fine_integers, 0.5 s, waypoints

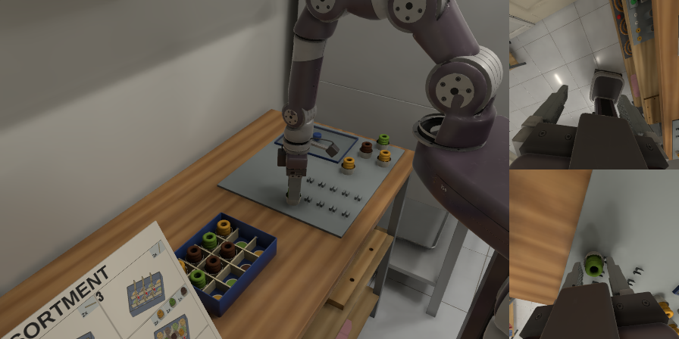R 221 -473 50, 0 0 -100, -45 -89 0, 46. L 426 230 267, 0 0 -100, 0 -100 0, 94. Base. Camera 682 311 727, -34 -76 -56, -91 40 0
22141,-47328,5001,30564,-7214,53,4587,42584,23046,26717,-31397,0,32,9400,0,0,0

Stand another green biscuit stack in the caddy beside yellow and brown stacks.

22121,-47284,4981,30533,-7202,67,2587,42591,23056,26710,-31404,0,43,9400,16,7,1
